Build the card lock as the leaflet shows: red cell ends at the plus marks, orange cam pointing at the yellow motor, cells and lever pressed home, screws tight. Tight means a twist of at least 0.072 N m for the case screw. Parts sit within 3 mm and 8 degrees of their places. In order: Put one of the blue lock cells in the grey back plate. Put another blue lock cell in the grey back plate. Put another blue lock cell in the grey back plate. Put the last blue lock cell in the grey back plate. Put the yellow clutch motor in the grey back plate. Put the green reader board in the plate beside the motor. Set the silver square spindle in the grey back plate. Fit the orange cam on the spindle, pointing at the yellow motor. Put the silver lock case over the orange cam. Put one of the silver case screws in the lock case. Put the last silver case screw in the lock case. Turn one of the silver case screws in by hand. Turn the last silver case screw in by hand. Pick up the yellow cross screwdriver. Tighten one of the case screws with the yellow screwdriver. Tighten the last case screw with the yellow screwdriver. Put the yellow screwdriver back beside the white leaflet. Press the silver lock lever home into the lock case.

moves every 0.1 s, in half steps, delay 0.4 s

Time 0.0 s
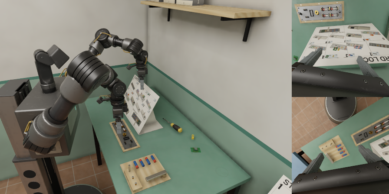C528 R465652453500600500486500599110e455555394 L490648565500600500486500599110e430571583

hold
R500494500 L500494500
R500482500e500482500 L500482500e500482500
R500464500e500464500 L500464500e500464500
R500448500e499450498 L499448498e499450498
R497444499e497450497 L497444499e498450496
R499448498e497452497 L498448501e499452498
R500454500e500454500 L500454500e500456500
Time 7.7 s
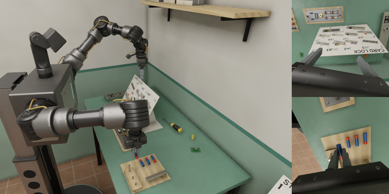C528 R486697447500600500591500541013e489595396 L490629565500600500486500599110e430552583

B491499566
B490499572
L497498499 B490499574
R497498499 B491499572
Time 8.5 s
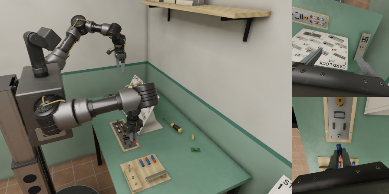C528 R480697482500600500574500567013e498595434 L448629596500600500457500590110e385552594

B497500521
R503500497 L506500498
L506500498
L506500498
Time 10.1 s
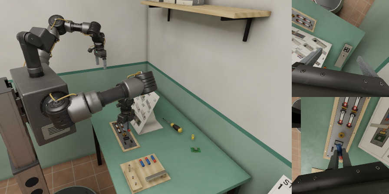C528 R469697504500600500558500581013e498595461 L414629608500600500438500579110e353552593

R430502603500542500500
R427506611502548499500
R433520599502546499500
R444534584502540499500
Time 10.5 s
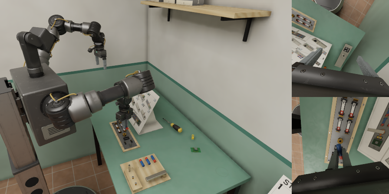C528 R464697511500600500566500575013e495596466 L414629608500600500438500579110e353552593

R466542553500528500500
R482540529502518499500
R495530509502510499500
R500518500
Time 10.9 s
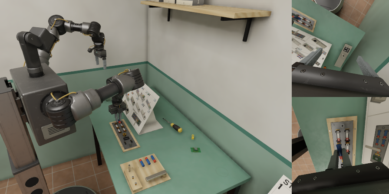C528 R451700532500600500586500552013e482602485 L414629609500600500438500579110e353552593

R502508499
R500504500
hold
hold
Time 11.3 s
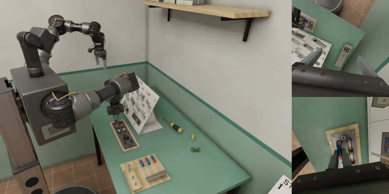C528 R447707537500600500591500541013e476609491 L414629609500600500438500579110e353552593

hold
hold
hold
R499504498
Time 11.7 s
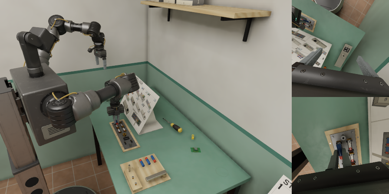C528 R447708537500600500591500541013e476610491 L414629609500600500438500579110e353552593

R499508498
R501514497
R502516499
R500518500
R498518501
R500518500
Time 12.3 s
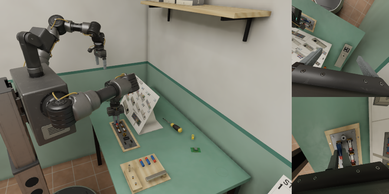C528 R447709537500600500591500541013e476610491 L414629608500600500438500579110e353552593

R500518500
R499516498
R499518498
R499516498
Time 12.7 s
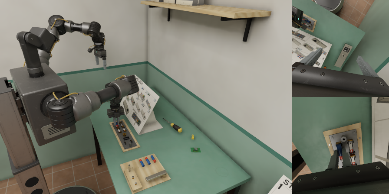C528 R447713537500600500591500541013e475613492 L414629608500600500438500579110e353552593

R501512497
hold
hold
R501508497
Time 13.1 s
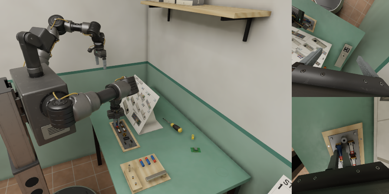C528 R447715537500600500591500541013e475615492 L414629608500600500438500579110e353552593

R499504498
R499500498
R499498498
hold
hold
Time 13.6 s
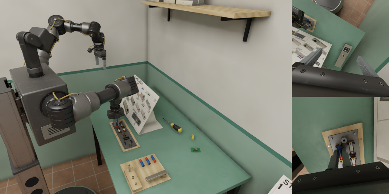C528 R447715537500600500591500541013e475615492 L414629608500600500438500579110e353552594

R499498498498500501511
hold
hold
hold
R502498499
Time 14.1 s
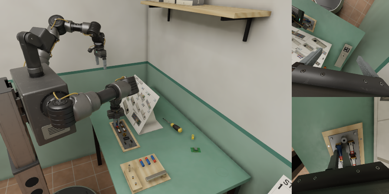C528 R447715537500600500591500541013e475615492 L414629609500600500438500579110e353552593

hold
hold
hold
R500488500
R501474497
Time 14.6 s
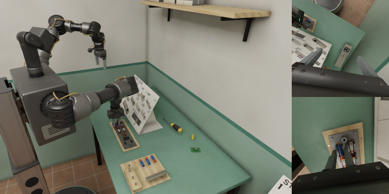C528 R447714537500600499591500541024e475615492 L414629608500600500438500579110e353552593

R507458486e514462488
R516452470500500500504
R533456439
R550470408
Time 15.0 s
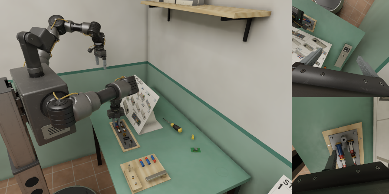C528 R447713537500600499591500541024e475614492 L414629608500600500438500579110e353552593

R560486388
R564494382
R562500383
R564500382e562488390
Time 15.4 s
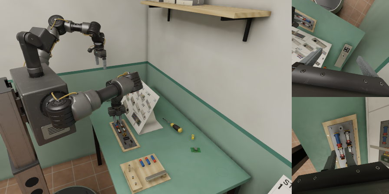C528 R452704529500600500591500541028e481607487 L414629609500600500438500579110e353552593

R562500383e554486386
R562498383
R563500381
R563502381
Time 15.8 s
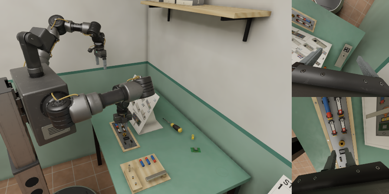C528 R464703506500600500591500541028e496604468 L414629608500600500438500579110e353552593

R563500385500500500500
R562500383e512496358
R561500386
R557500392e493516358
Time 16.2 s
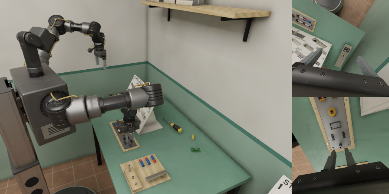C528 R477703483500600500591500541028e506602443 L414629608500600500438500579110e353552594

R542500420
R528504447
R512504478
R504504494
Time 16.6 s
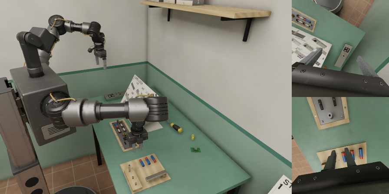C528 R489703460500600500591500541028e509602415 L414629608500600500438500579110e353552594

hold
R500502500
hold
hold
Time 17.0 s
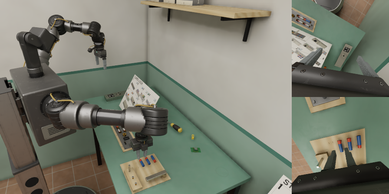C528 R494704451500600500591500541028e507605399 L414629608500600500438500579110e353552593

hold
hold
hold
hold
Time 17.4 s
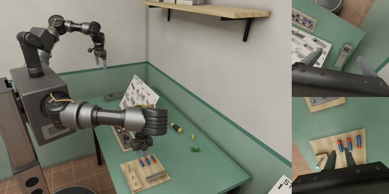C528 R494704450500600500591500541028e507605399 L414629608500600500438500579110e353552593

hold
R498508501
R499520503
R499538503
R501550502
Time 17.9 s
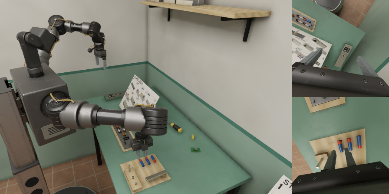C528 R494704451500600500591500541028e507605400 L414629608500600500438500579110e353552593

R500546500
R502532499
R500518500
hold
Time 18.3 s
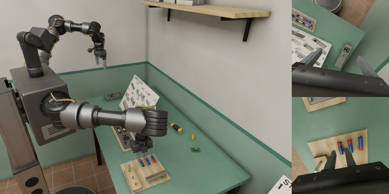C528 R494709451500600500591500541028e507607401 L414629608500600500438500579110e353552593

hold
R500500500
hold
hold
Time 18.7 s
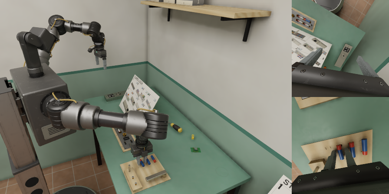C528 R494715451500600500591500541028e507612402 L414629608500600500438500579110e353552593

R500500500500500500472
hold
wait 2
R500492500
R500480500
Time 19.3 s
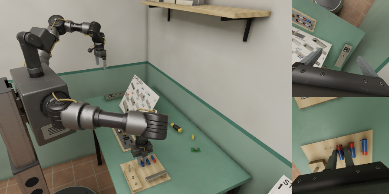C528 R494715451500600500591500541015e507612402 L414629608500600500438500579110e353552593

R495466509500512500500
R490452522500530500500
R479450548500554500500
R469460576500576500500e509476583
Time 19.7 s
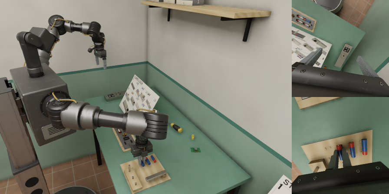C528 R494715451500600500591500541013e507612402 L414629608500600500438500579110e353552593

R458478596500590500500e508482614
R456490603500596500500
R459496599500596500500
R461500592500594500500
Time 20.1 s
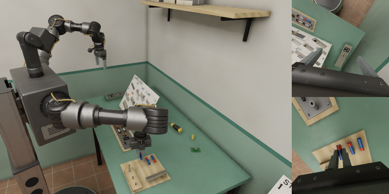C528 R491706457500600500599500517013e508608405 L414629608500600500438500579110e353552593

R460500590500596500500
R460500590502596499500
R461500588502596499500e477508590 Le499500498
R463500587502596499500
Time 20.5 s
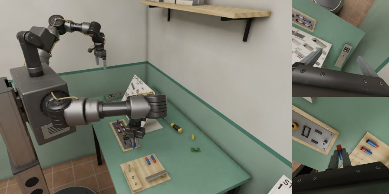C528 R483704477500600500589500454013e509606427 L414629609500600500438500579110e353552594

R463498589500596500500
R462498590501596502500e462498590 Le500502500
R462500590500596500500e459494589
R462500592502596499500e457500583
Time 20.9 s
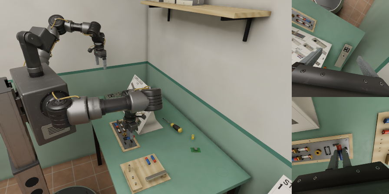C528 R475704494500600500543500410013e505609446 L414629608500600500438500579110e353552594

R459498595502596499500e450510582 Le500498500
R457498598500596500500e443502587
R457502598500592500500e434502586
R458502598502584499500e429496579
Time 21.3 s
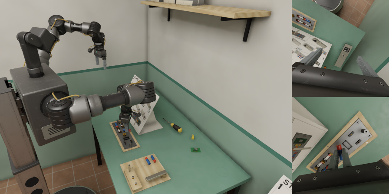C528 R468704512500600500478500402013e498609464 L414629608500600500438500579110e353552593

R464508580502570499500e441504566
R479518548502544499500e462516538
R491520521500522500500e481522517
R500514506e492512508
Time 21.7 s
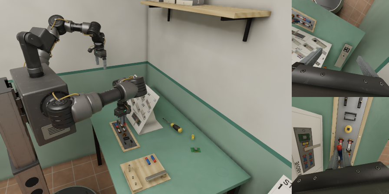C528 R459704532500600500424500435013e486610481 L414629608500600500438500579110e353552593

R500508500
R500502500502500499500
hold
R500500500
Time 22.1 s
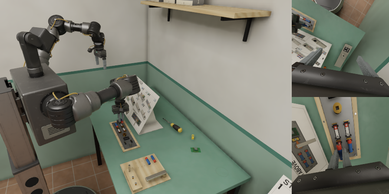C528 R455707541500600500409500458013e477612490 L414629609500600500438500579110e353552593

hold
hold
hold
hold
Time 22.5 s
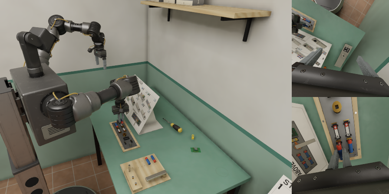C528 R455708541501600500409501459013e477613490 L414629609500600500438500579110e353552593

R499504498
R501508497498502501500
R501514497
R501516497
R500518500
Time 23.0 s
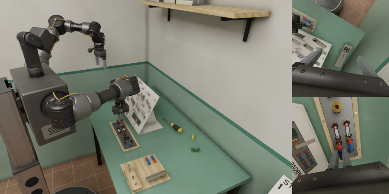C528 R455708541500600500409501458013e477613490 L414629608500600500438500579110e353552593

R500516500
R500516500
R499518498
R500518500
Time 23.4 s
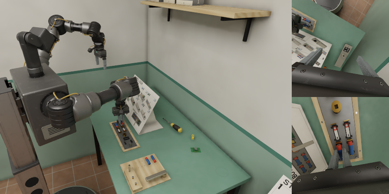C528 R456711540500600499409500459013e477615490 L414629608500600500438500579110e353552593

R502516499
R502514499
R502512499
hold
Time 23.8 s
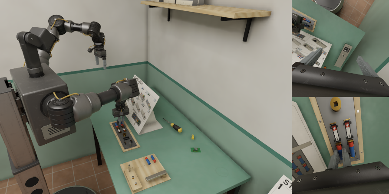C528 R455714541500600500409500459013e476617491 L414629608500600500438500579110e353552593

hold
R502506499
R502504499
R502500499
R502498499
hold
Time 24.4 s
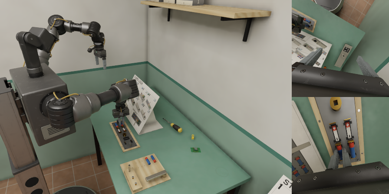C528 R455715541500600500409500459013e476618491 L414629608500600500438500579110e353552593

R500498500500500500500
hold
hold
R500498500500500500511
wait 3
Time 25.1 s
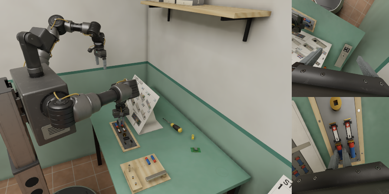C528 R455715541500600500409500459013e476618490 L414629608500600500438500579110e353552593

hold
hold
R499488498
R501474497
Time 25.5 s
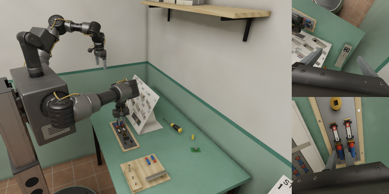C528 R456715541500600500409500459024e476618490 L414629608500600500438500579110e353552593

R509456485
R517450469500500500504
R534456436e554460447 Le498500501
R548468408e572464422
R560482388
R562494383
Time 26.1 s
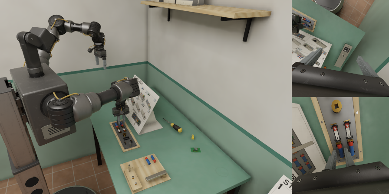C528 R456710540500600500409500459024e478615489 L414629609500600500438500579110e353552593

R564500382
R564500382
R562500383e548490387
R563500381e541488381
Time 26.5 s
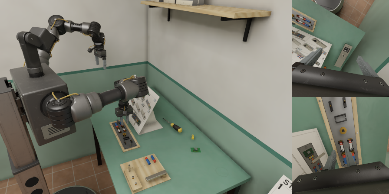C528 R464703524500600500409500459028e491608475 L414629608500600500438500579110e353552593

R562500383e532490380
R563500385
R563500385
R562502383
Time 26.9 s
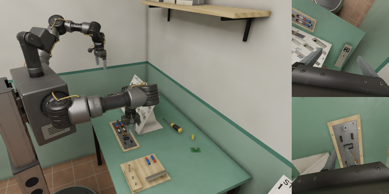C528 R477703501500600500409500459028e503607453 L414629609500600500438500579110e353552593

R560500384498498501500
R557500392e493492384
R544500419
R529502449
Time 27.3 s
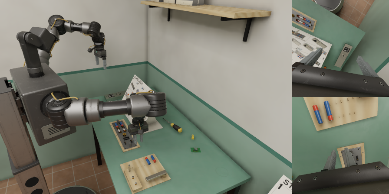C528 R490703478500600500409500459028e509606428 L414629608500600500438500579110e353552593

R512504478
hold
R500502500
R500502500
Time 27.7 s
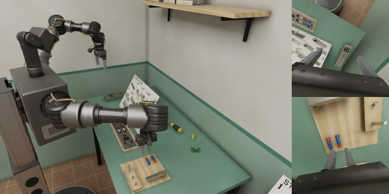C528 R500703457499600500409499458028e508605405 L414629608500600500438500579110e353552594

R500502500
hold
hold
hold
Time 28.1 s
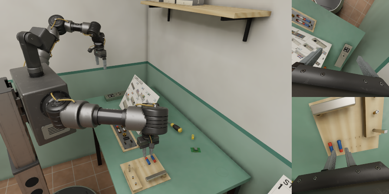C528 R502704455499600499409499458028e507606402 L414629609500600500438500579110e353552593

hold
R500508500
R500520500
R500538500502502499500
R503548501
R502546499
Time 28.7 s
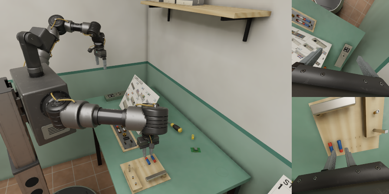C528 R502704455499600499409499458028e507606402 L414629608500600500438500579110e353552593

R500532500
R500518500
R498508501
hold
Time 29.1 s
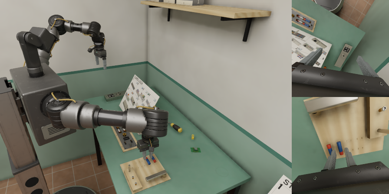C528 R502711455500600500409500459028e508610403 L414629608500600500438500579110e353552593

R500500500
hold
hold
R500500500500500500472
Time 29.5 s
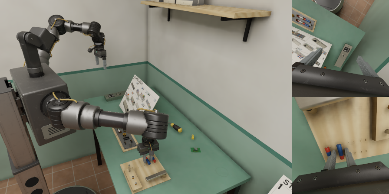C528 R502715455500600500409500459028e508613404 L414629608500600500438500579110e353552593

hold
hold
hold
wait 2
R500492500
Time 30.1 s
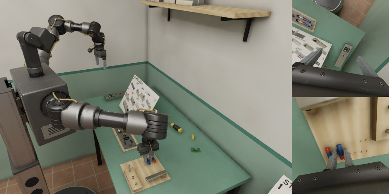C528 R502716455500600500409500459014e508613404 L414629608500600500438500579110e353552593

R500480500
R494466507500488500500
R486452519500466500500
R473452539500442500500e505460539
R458462561499422498500e508466566
